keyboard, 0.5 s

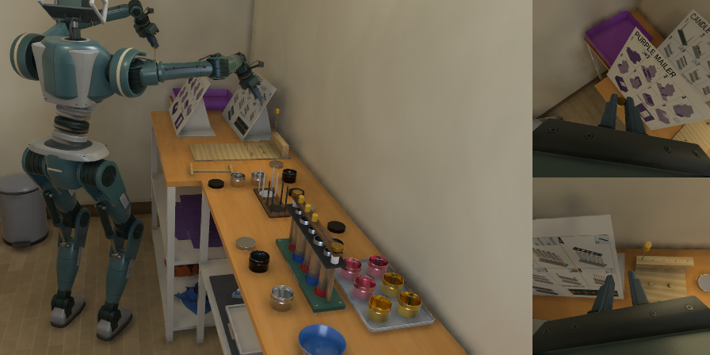R 17 600 2215, 50 82 29, 52 -1 -86, 25. L -503 440 2400, 31 82 48, 83 2 -56, 15. Base. Camera 830, 4 41 91, 100 -9 0

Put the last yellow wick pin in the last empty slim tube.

R> d74 f13 s17 L> x14
